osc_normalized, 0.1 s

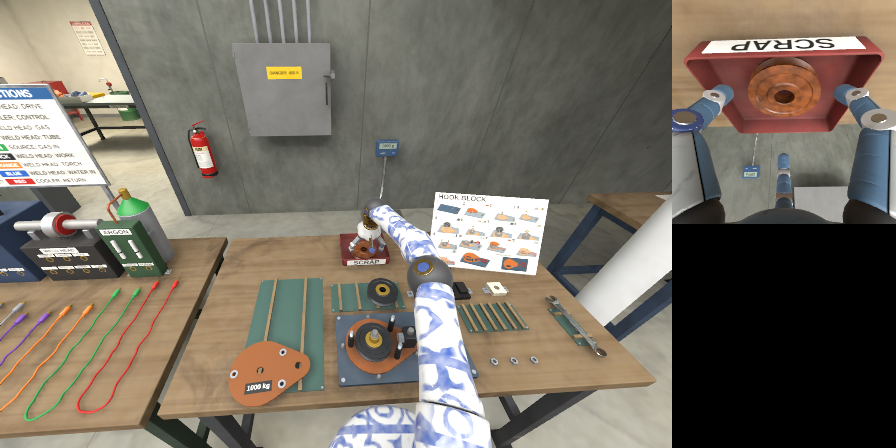R 803 23 70, 39 2 -92, 43 88 21, 122, tips 0 -69 147, 60 34 147, -60 34 147. Base. Camera 27 151 743, 80 0 -60, -1 -100 0

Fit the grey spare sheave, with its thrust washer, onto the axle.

[-0.010, -0.004, 0.043, 0.000, 0.000, 0.000, -0.73, 0.000, 0.000, 0.000, 0.000, 0.000, 0.000, 0.000, 0.000, 0.000, 0.000, 0.000, 0.000]
